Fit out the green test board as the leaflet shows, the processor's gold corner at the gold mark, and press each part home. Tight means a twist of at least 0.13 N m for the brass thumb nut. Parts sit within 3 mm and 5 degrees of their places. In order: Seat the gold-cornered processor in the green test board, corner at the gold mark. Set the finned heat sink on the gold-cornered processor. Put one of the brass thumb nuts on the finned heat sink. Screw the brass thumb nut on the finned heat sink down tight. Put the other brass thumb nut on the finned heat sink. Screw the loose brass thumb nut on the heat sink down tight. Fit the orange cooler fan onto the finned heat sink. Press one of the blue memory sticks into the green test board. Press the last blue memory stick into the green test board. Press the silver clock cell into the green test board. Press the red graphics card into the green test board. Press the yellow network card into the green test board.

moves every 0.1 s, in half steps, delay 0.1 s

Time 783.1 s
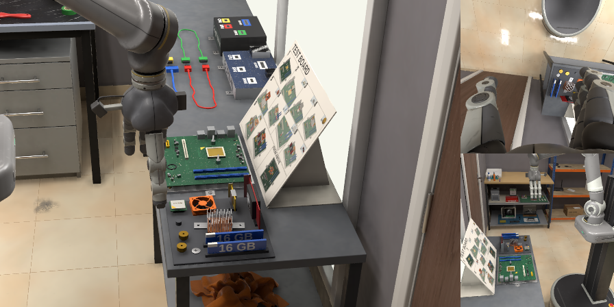C532 R469695552500600500476500597152t500408676i530590678m500590678r470590678e382603593

hold
Ri500503499r500503499
Ri500513494r500513494
Ri500520490r500520490
Ri500528483r500528483
Ri500521485r500521485
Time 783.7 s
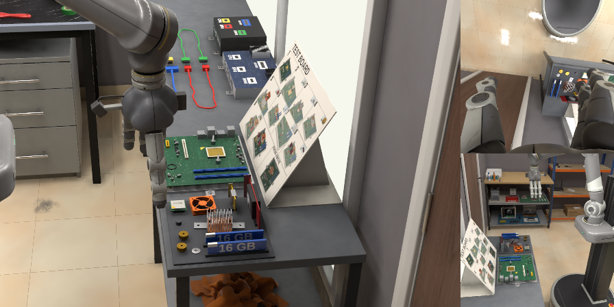C532 R469695552500600500476500597152t500408676i530611668m500590678r470611668e382603593

Ri500511491r500511491
Ri500505496r500505496
hold
Rt500501500i500507494m500499500r500507494
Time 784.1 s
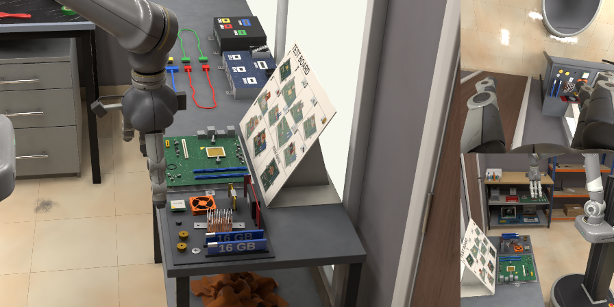C532 R469695552500600500476500597152t500407676i530620661m500590678r470620661e382603593

R502504514500502500500t500509500m500491500
R504512538500506500500t500512500m500488500
R506524565500520500500t500511499m500489499
R506532586500538500500t500509499m500490499
